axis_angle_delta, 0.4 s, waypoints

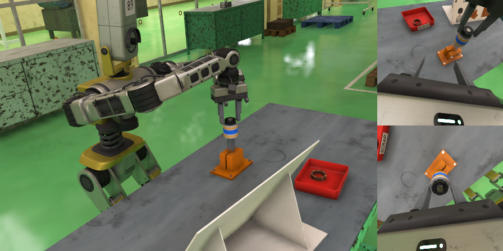R 476 49 194, 0 0 -100, -67 -74 0, 47. L 427 193 201, 56 -50 -66, -67 -74 0, 72. Base. Camera 990 -914 663, -53 74 -40, 83 55 -9

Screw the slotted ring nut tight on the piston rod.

right position: 0.0 0.0 0.0; rotation: 0.00 0.00 1.00 48.2
left position: 0.0 0.0 0.0
base: 0.0 0.0 0.0
